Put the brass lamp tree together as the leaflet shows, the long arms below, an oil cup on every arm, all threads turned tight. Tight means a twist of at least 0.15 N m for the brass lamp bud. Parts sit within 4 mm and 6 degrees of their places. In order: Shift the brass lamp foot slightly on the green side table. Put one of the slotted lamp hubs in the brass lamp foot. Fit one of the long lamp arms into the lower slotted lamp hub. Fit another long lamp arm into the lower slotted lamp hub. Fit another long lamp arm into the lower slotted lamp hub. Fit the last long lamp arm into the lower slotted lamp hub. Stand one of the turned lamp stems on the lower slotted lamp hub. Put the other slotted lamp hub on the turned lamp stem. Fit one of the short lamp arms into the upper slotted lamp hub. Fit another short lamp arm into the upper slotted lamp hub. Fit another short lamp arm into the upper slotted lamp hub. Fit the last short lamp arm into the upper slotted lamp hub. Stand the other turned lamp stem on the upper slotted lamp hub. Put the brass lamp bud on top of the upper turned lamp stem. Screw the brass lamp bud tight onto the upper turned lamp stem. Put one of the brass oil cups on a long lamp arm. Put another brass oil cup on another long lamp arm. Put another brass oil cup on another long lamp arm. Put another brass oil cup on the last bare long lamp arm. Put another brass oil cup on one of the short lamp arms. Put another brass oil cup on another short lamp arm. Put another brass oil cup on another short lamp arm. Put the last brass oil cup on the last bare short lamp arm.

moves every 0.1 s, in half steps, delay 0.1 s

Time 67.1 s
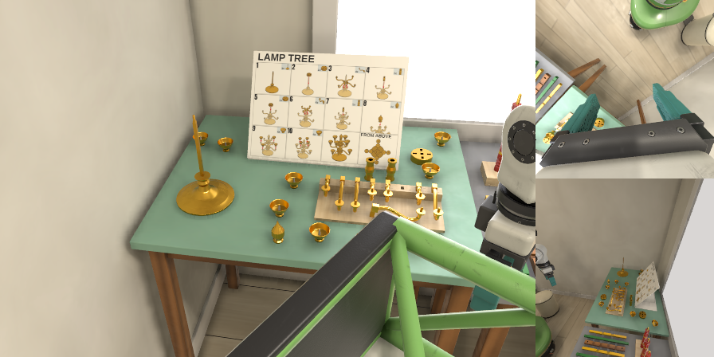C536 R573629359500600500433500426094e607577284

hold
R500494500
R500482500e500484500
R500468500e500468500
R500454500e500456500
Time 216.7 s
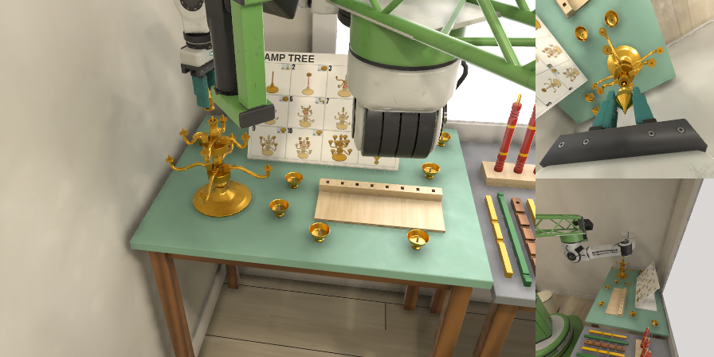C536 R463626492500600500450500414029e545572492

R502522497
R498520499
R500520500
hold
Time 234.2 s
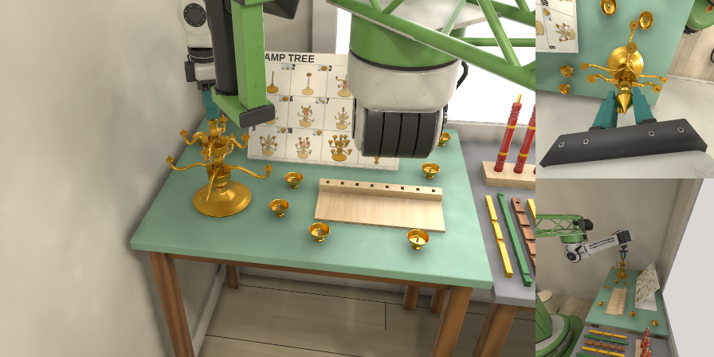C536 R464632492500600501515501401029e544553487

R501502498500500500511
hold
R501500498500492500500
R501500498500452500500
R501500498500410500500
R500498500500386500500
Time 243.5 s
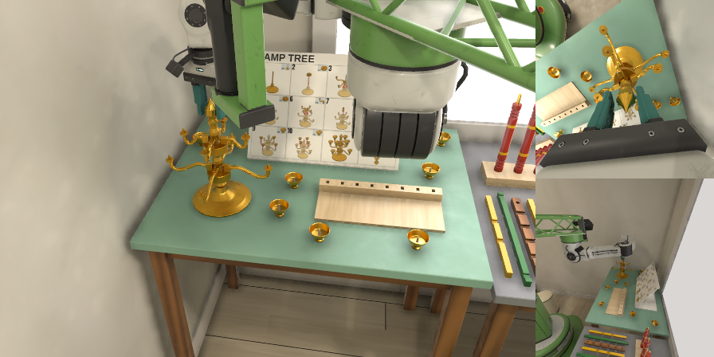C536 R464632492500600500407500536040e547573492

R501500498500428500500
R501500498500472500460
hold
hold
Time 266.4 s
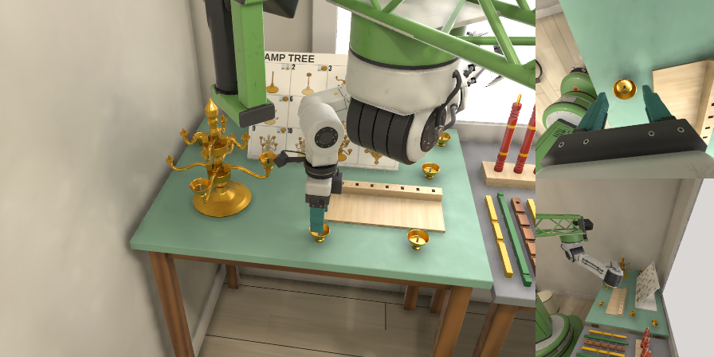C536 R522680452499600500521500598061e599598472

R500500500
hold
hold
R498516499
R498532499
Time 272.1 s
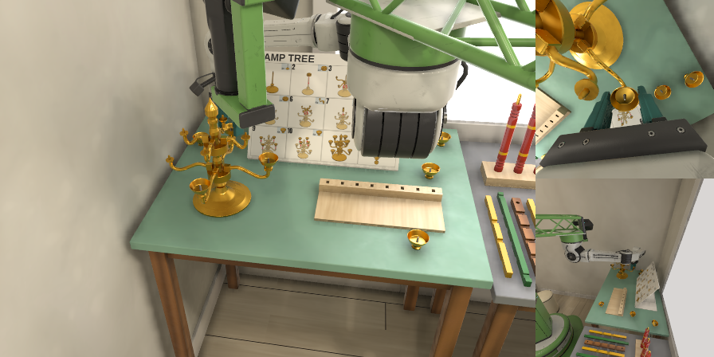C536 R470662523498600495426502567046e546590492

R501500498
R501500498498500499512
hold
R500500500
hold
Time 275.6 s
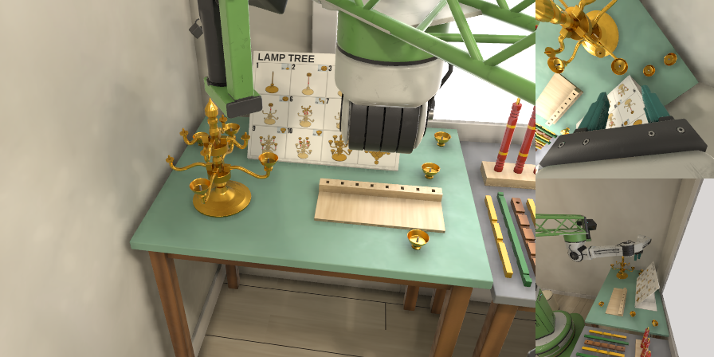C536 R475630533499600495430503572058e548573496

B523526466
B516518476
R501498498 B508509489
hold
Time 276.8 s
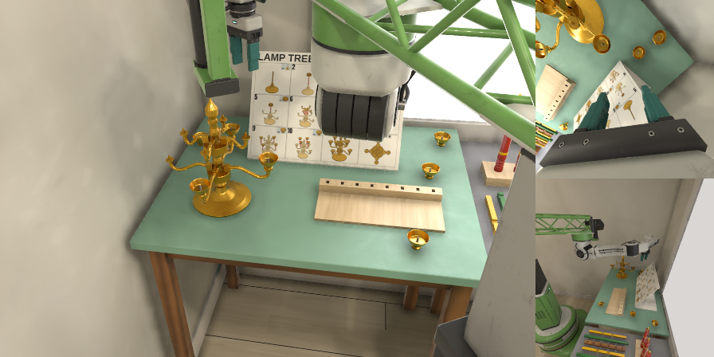C536 R480627548499600495435503576058e549571503

R425552525509442494500
R428576525512430494500
R435586522515422496500
R442588520516418499500
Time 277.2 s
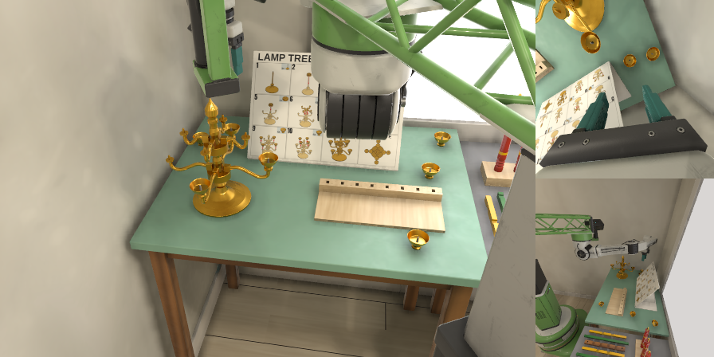C536 R466635552503600501411502545061e533575505

R444590516516418499500
R443596514516418502500
R441600510515422503500
R445604508513430507500
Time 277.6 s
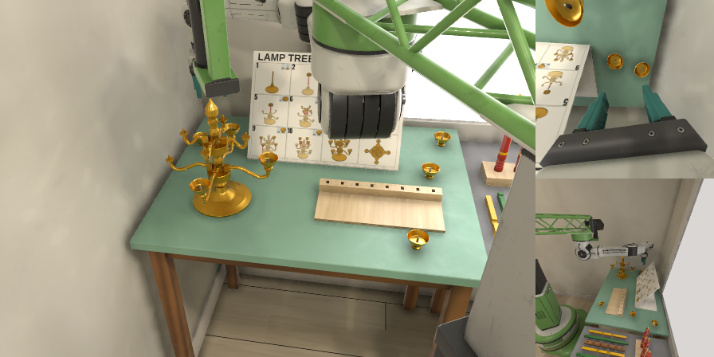C536 R454654556500599512401501489061e524585506

R452600505509444504500
R467592506507462505500
R478572506505478503500
R490552507503488502500
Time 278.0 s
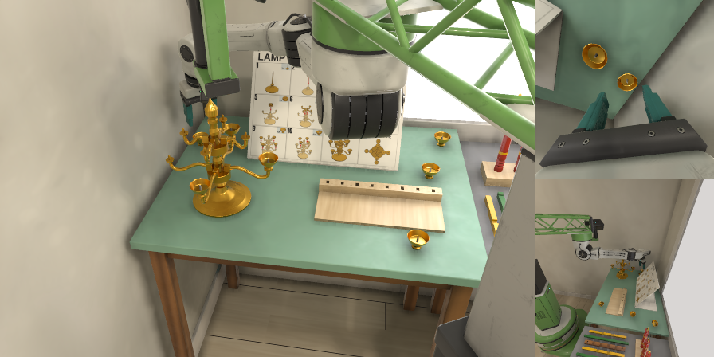C536 R444674557491598517413500450061e518598504

R495526504
hold
hold
hold
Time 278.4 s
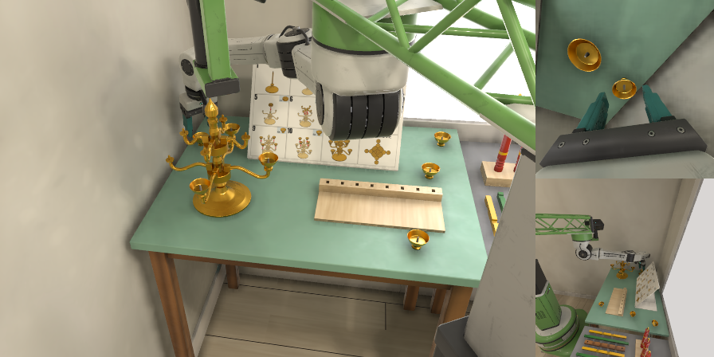C536 R443681558489598518416500446061e515602503

R500516503
R498532506
R497538505
R497530505
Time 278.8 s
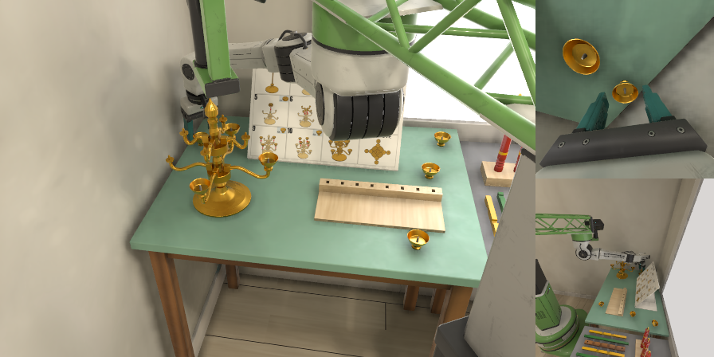C536 R443686559489598517416500446061e514605502

R499518502
hold
hold
R500498500500500500460
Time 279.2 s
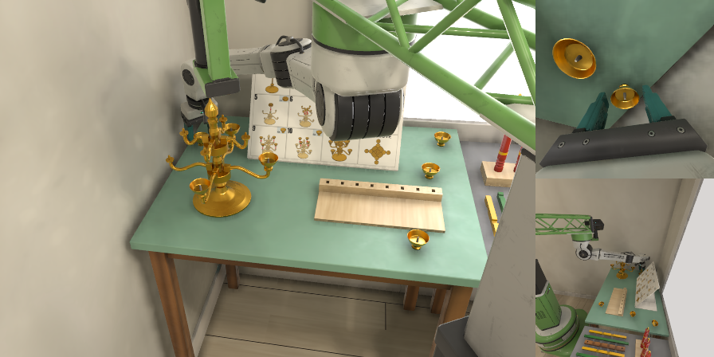C536 R442689559489598518416500446061e512607501

R500498500500500500460
R500500500500500500460
R500500500
hold
R500498500500500500460
R500498500500500500490
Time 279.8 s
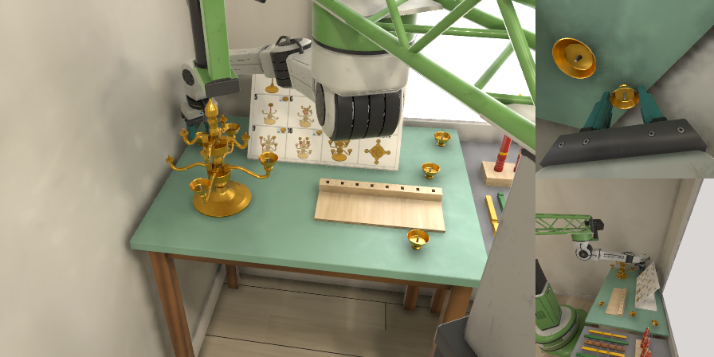C536 R442689559489598517416500446046e512607501

R500498500500500500490
R500498500500500500490
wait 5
R500484500
R501466496
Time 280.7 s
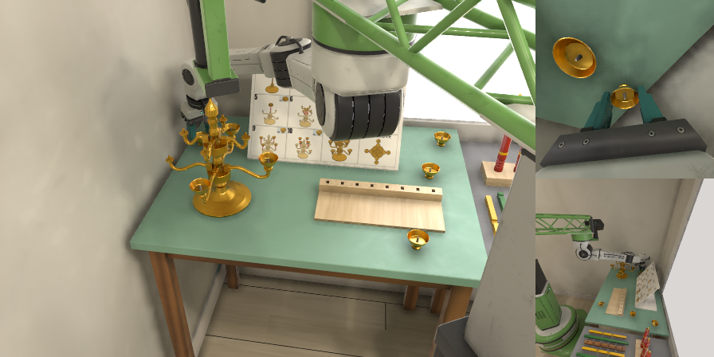C536 R442689559489598517416500446046e511607501

R501444481500498500500
R506430465500496500500
R508410451500490500500
R510394445498482499500
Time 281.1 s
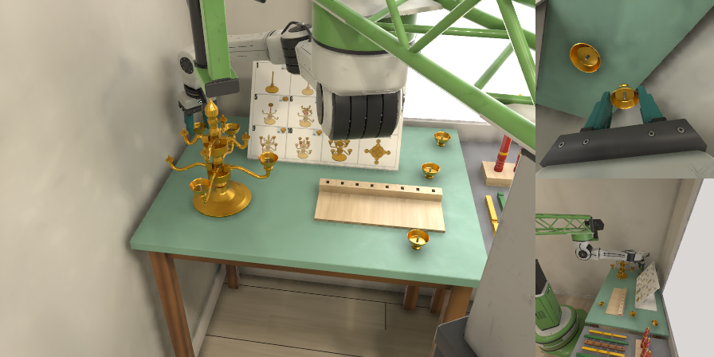C536 R443676555488598518417500444046e517600504

R507382446497474498500
R503378451497470498500
R499378450497464498500
R496380443498462496500
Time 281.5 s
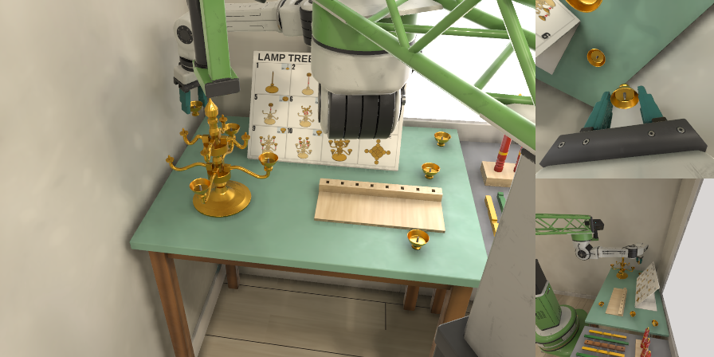C536 R444652544486598515429501430046e528586506

R490392429498464496500
R481412413498468496500
R470456397498474496500
R461500386500480497500
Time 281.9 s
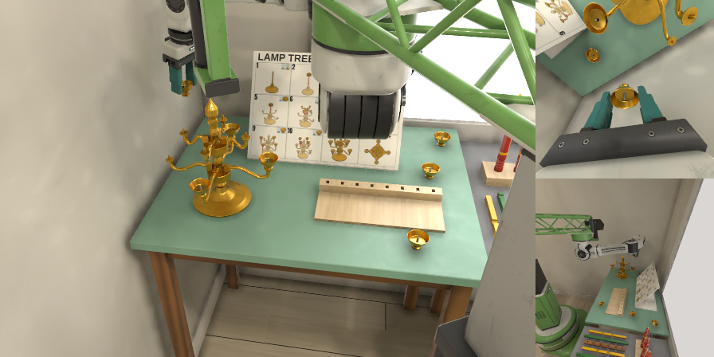C536 R441632529486598511448502415046e531574505

R459540389498488499500
R461566400
R466582417
R472584433
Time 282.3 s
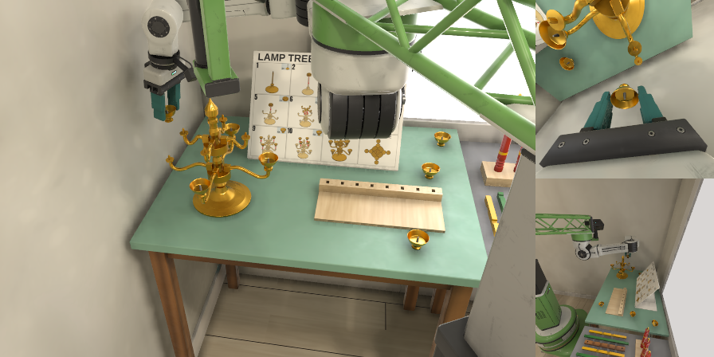C536 R433642507486599509454502411046e524575505

R483572458
R491554479
R497528493
hold
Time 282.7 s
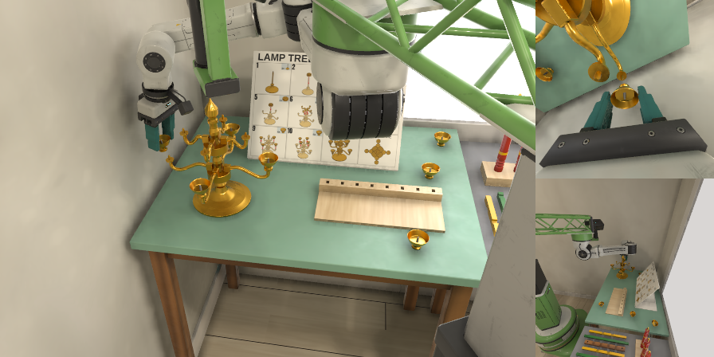C536 R429656499486599509454501411046e518582505

hold
hold
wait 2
R511504498
R521508495
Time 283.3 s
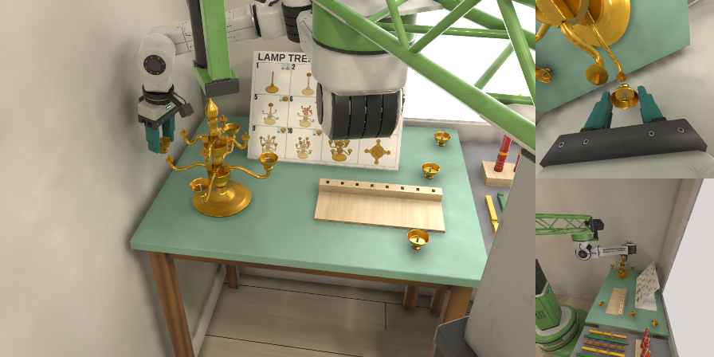C536 R430656499486599509454501411046e518583505

R518514496
R507518497
R500522500
R500520500
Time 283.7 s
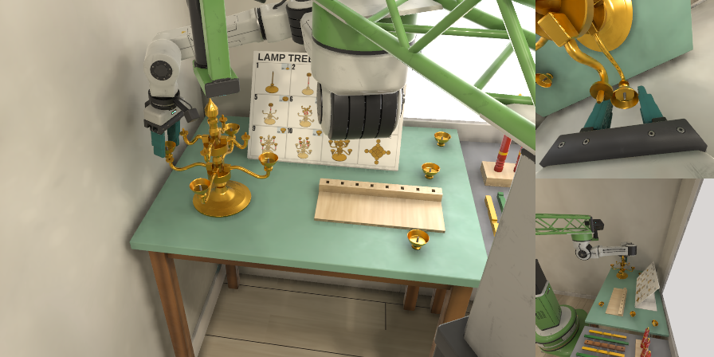C536 R432660499486599509454501411046e521584505

R500512500
R500504500
hold
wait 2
R500500500500498500512
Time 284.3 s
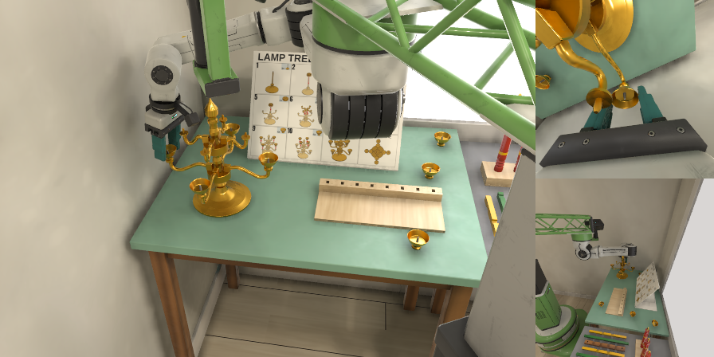C536 R432662499486599509454501411046e520585505

hold
hold
hold
hold
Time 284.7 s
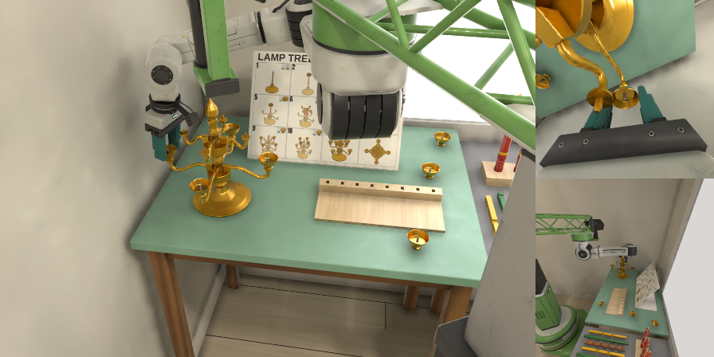C536 R432662499486599509455501411047e520586505

hold
hold
hold
R502484497
R505466496500502500500
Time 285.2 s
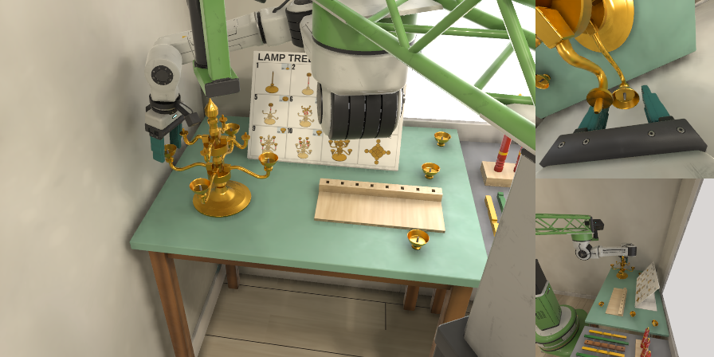C536 R432662499486599509455501411058e520586505

R510446500498506499500
R515434510500510497500
R524424539500520497500
R534430569498534496503
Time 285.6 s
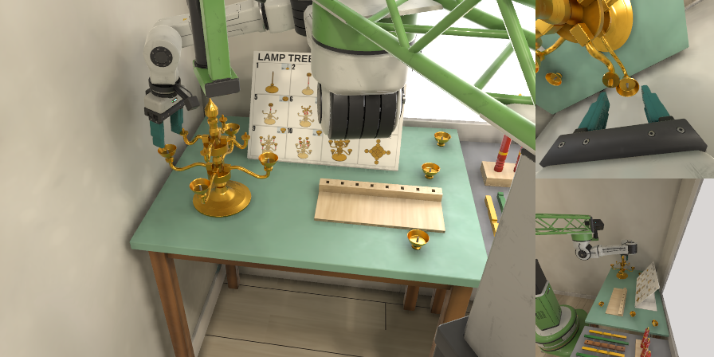C536 R435650500487599509450502413058e523580505

R540456598495550497500
R541488611493564495500
R540522612492576494500
R536546604491582496500
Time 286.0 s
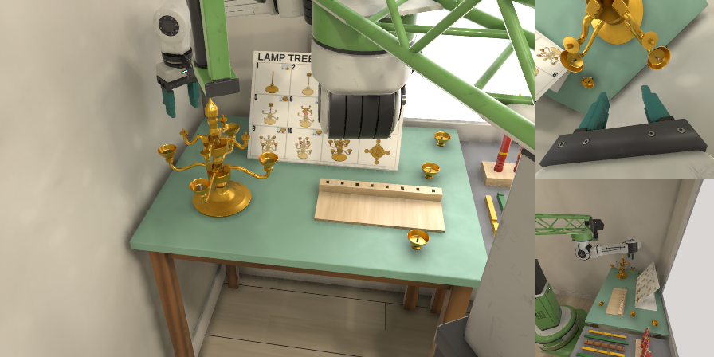C536 R443643520494599509421501439061e528575505

R538568594491582496500
R545580589492578497500
R551588576493568500500
R555592567494556501500
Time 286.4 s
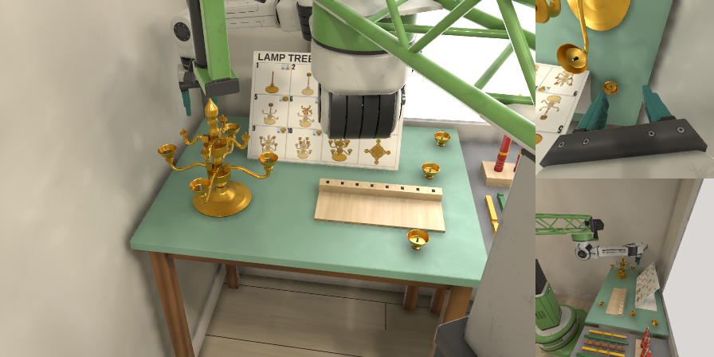C536 R452657540500600503400501491061e526583506

R550594551497540500500
R540590534497528500500
R524574517500516500500
R511554508502508501500
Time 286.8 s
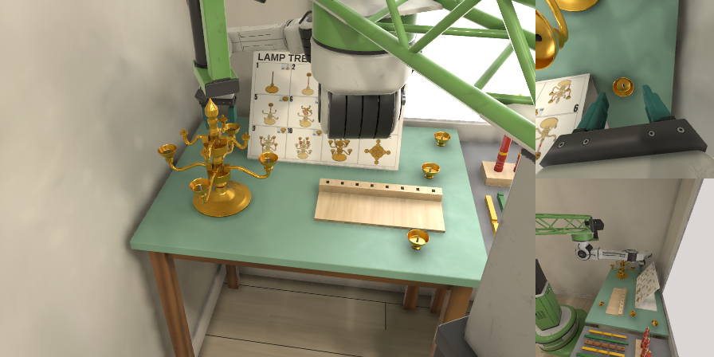C536 R461676549500600499402500519061e528595505

R502528501
hold
hold
hold
R500516500
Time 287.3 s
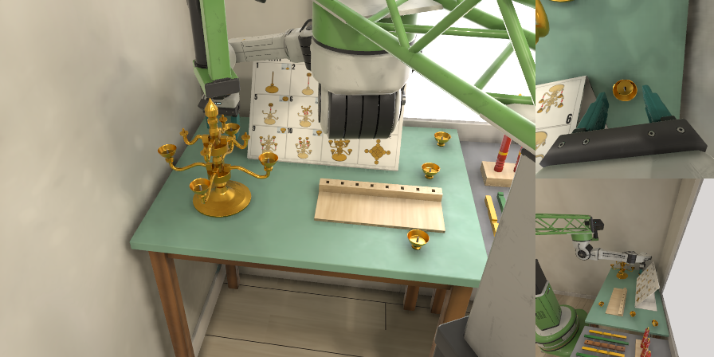C536 R462681550500600500402500521061e527600505

R498532499
R500538497498500499500
R500530500
R500518500
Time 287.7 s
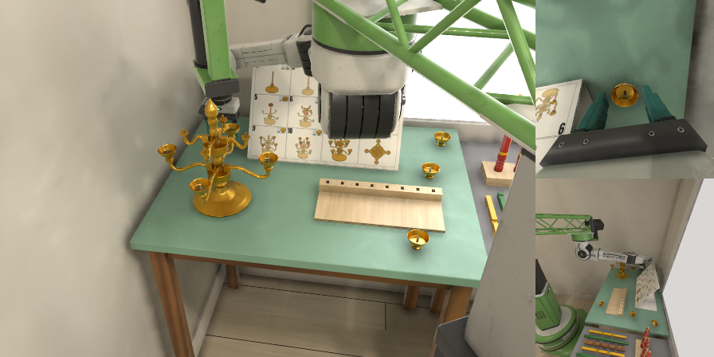C536 R462687549500600500402500521061e526603504

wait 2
R500498500500500500460
R500498500500500500460
R500498500500500500460
hold
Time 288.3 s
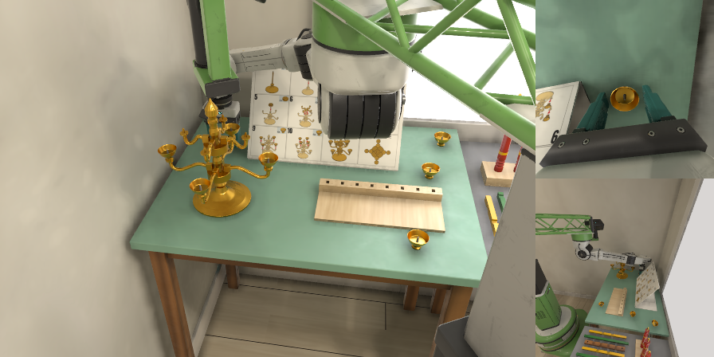C536 R462689550500600499402500521061e525604504

R501500498500500500460
R501500498500500500460
R500500500500500500490
R500500500500500500490
